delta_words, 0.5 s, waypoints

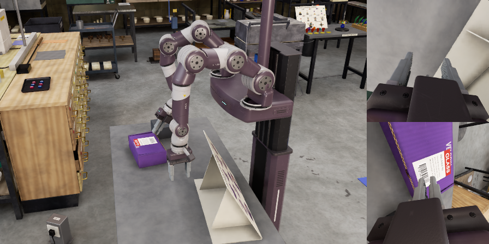R -152 905 1694, -54 82 -19, -77 -58 -27, 10. L -22 877 1254, -1 100 0, 94 1 34, 60. Base. Camera 1026, 0 45 89, 100 1 0

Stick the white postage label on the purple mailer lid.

R left 29 down 6 near 10 tipaway 0 close 10 L left 1 tipaway 0 B500500500
